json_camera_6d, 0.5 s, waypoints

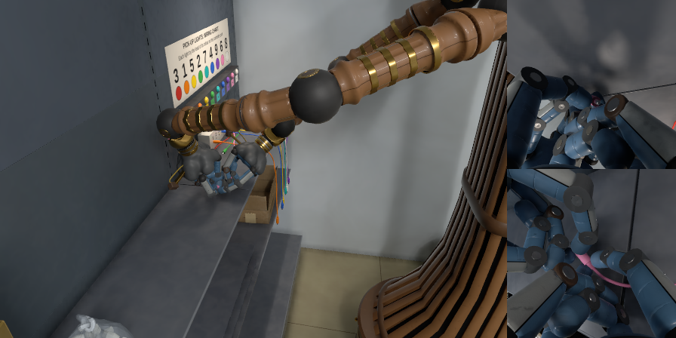R -104 58 1208, -70 71 -5, 54 58 61, 0, tips 0 27 136, 12 0 178, 0 -24 92, -12 0 178. L -122 57 1197, 33 63 70, -92 38 9, 0, tips 0 -29 137, 13 0 157, 0 22 89, -14 0 158. Base. Camera 1641, -5 -88 -48
{"right": {"position": [-0.104, 0.058, 1.208], "rotation": [-0.460, -0.404, 0.790, 0.540, 0.580, 0.611], "gripper": 0.000, "thumb": [0.000, 0.027, 0.136], "index": [0.012, 0.000, 0.178], "middle": [0.000, -0.024, 0.092], "ring": [-0.012, 0.000, 0.178]}, "left": {"position": [-0.122, 0.057, 1.197], "rotation": [0.209, 0.674, -0.708, -0.920, 0.381, 0.092], "gripper": 0.000, "thumb": [0.000, -0.029, 0.137], "index": [0.013, 0.000, 0.157], "middle": [0.000, 0.022, 0.089], "ring": [-0.014, 0.000, 0.158]}, "base": [0.000, 0.000, 0.000]}

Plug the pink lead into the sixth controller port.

{"right": {"position": [-0.105, 0.058, 1.208], "rotation": [-0.460, -0.404, 0.791, 0.540, 0.580, 0.610], "gripper": 0.000, "thumb": [0.000, 0.034, 0.122], "index": [-0.004, -0.001, 0.169], "middle": [0.000, -0.023, 0.104], "ring": [0.004, 0.000, 0.169]}, "left": {"position": [-0.123, 0.057, 1.197], "rotation": [0.208, 0.674, -0.708, -0.920, 0.381, 0.092], "gripper": 0.000, "thumb": [0.000, -0.032, 0.131], "index": [0.010, 0.001, 0.154], "middle": [0.000, 0.022, 0.093], "ring": [-0.011, 0.000, 0.156]}, "base": [0.000, 0.000, 0.000]}
